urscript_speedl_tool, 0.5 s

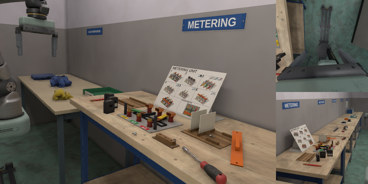R -369 39 809, 0 100 -7, -70 -5 -71, 110. Base. Camera 385, 1 21 98, 100 -4 0

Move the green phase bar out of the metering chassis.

speedl(in_tool([-0.002, -0.001, 0.029, 0.00, 0.00, 0.00]), a=5)
rq_move(0)
set_base([0.000, 0.000, 0.000])
